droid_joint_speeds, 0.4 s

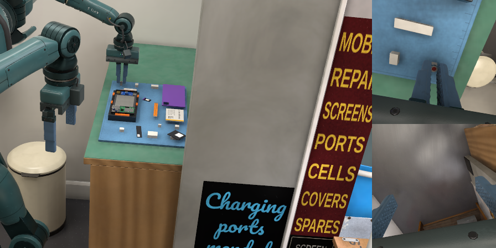R joints 110 55 -90 121 -71 98 -112, 362 -205 262, 0 0 -100, 0 100 0, 110. L joints 89 99 -110 95 -92 69 -84, 296 578 31, 0 0 -100, -98 -17 0, 10. Torso joints 428. Base. Camera 729 -1193 880, -9 87 -48, 98 16 10

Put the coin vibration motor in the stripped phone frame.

[0.00, 0.00, 0.00, 0.00, 0.00, 0.00, 0.00, 0.00, 0.01, 0.02, 0.03, 0.02, 0.00, 0.04, 0.00, 0.94, 0.000, 0.000, 0.000, 0.000]
